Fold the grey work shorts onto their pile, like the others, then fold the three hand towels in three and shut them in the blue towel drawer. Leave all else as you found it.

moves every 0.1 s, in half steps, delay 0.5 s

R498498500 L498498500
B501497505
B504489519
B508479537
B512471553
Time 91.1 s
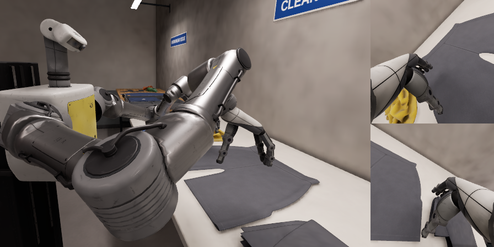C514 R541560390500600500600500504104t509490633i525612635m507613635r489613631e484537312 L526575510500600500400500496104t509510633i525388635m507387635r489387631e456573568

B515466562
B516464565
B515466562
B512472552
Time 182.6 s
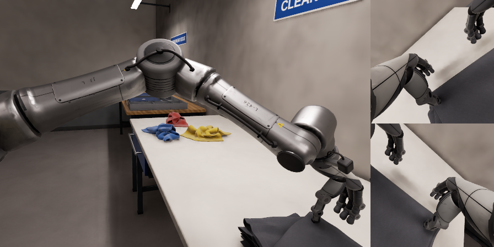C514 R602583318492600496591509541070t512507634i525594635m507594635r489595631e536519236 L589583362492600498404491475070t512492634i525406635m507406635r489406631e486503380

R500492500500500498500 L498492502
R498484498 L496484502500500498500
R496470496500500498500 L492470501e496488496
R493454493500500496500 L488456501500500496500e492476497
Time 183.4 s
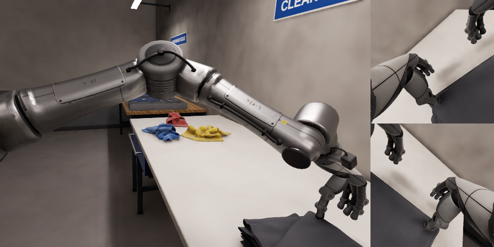C514 R605581319494600497591507541070t512507634i525594635m507594635r489595631e536519237 L591581363493600498403493475070t512492634i525406635m507406635r489406631e486504380

R474442472500502498500 L473442508e477468508
R471446465 L469446507500498498500
R464448459500504498500 L465450507
R460452454e478466452 L461452507500498498500
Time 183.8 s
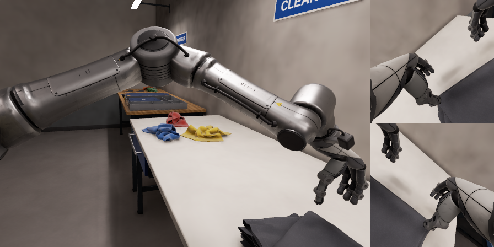C514 R603571317497600498591504541070t512507634i525594635m507594635r489595631e535512233 L589571364496600499403496475070t512492634i525406635m507406635r489406631e482496382

R458456454500502500500 L461456507500498498500
R460464454500502500500 L461466507
R467474463 L469476505500498500500
R478484476 L482484504
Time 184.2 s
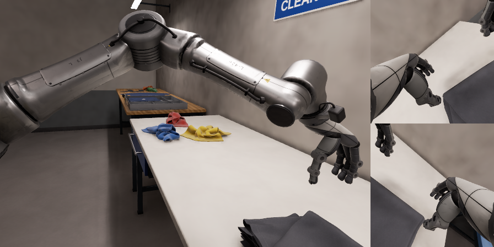C514 R599559311499600499591501540070t512507634i525594635m507594635r489595631e532505225 L584559365499600499404498474070t512492634i525406635m507406635r489406631e475487384

R487492489 L490492503
R494498495500500500500
hold
hold
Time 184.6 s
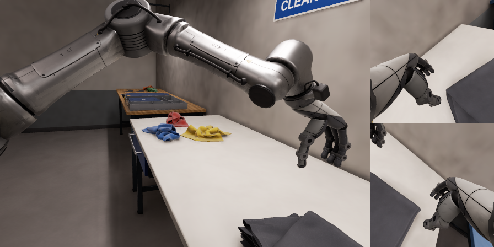C514 R591550301500600500592500539070t512507634i525594635m507594635r489595631e527498213 L577550366500600500404500473070t512492634i525406635m507406635r489406631e468481388

hold
B500501500
B500504500
B500509500
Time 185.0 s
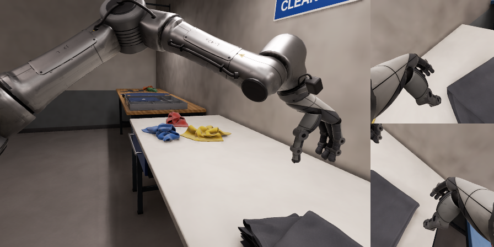C514 R588548298500600500592500538070t512507634i525594635m507594635r489595631e525497209 L574548367500600500404500472070t512492634i525406635m507406635r489406631e466479389

B500514500
B500519500
B500523500
B500528500
B500532500
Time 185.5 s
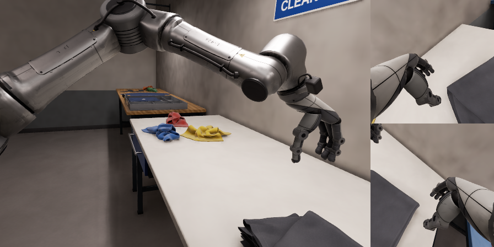C514 R588548298500600500592500538070t512507634i525594635m507594635r489595631e525497210 L574548367500600500404500472070t512492634i525406635m507406635r489406631e465479390

B500536500
B500540500
B500544500
B500548500
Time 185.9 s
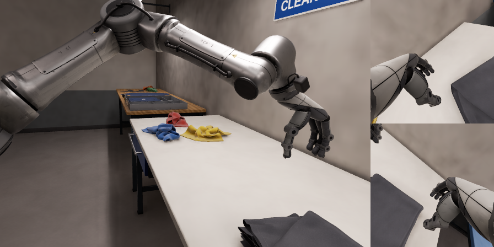C514 R586548305500600500592500538070t512507634i525594635m507594635r489595631e523497217 L572548374500600500404500472070t512492634i525406635m507406635r489406631e463479397

B500552500
B500555500
B500559500
B500561499
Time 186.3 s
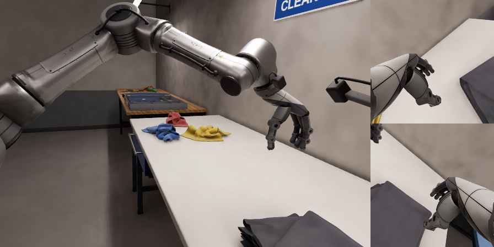C514 R581548319500600500592500538070t512507634i525594635m507594635r489595631e518497231 L567548388500600500404500472070t512492634i525406635m507406635r489406631e458479411

B500564499
B500567500
B500570500
B500571500
